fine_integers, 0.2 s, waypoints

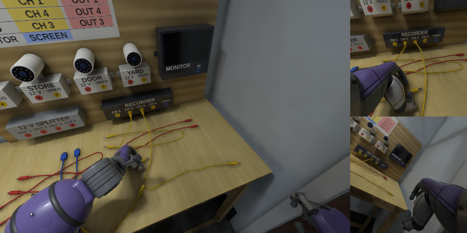R 286 -300 81, 57 5 -82, 82 7 57, 18, tips 17 24 106, 17 70 108, 6 43 75, -10 40 66. L 480 137 4, 23 -40 -89, -86 -51 0, 12, tips 19 -28 105, 17 -67 108, 7 -44 74, -10 -40 66. Base. Head 0 43. Camera 176 0 515, 74 0 -68, 0 -100 0
28605,-30014,8130,17988,19650,6215,1755,1664,2423,10637,1680,7021,10783,607,4335,7456,-1016,4023,6602,48018,13667,394,24703,-13999,6013,1183,1873,-2849,10517,1741,-6670,10811,659,-4394,7366,-979,-4038,6603,0,0,0,-13,7424

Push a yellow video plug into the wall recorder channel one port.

28659,-30018,8090,17996,19655,6214,1760,1660,2334,10570,1620,7027,10780,604,4386,7450,-1016,3949,6609,47995,13535,-424,24760,-13997,5911,1311,1726,-2707,10634,1740,-6665,10805,659,-4396,7378,-977,-4038,6613,8,-16,-4,-8,7424
